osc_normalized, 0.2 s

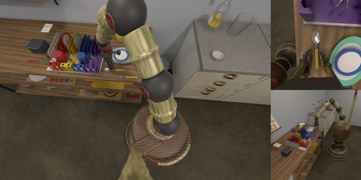R 608 96 64, 0 -3 -100, 90 -43 1, 26. Base. Camera 32 167 833, 36 -18 -92, -44 -90 0

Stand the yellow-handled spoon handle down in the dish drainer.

[0.004, -0.003, -0.010, 0.004, 0.002, -0.009, 0.61, 0.000, 0.000, 0.000]
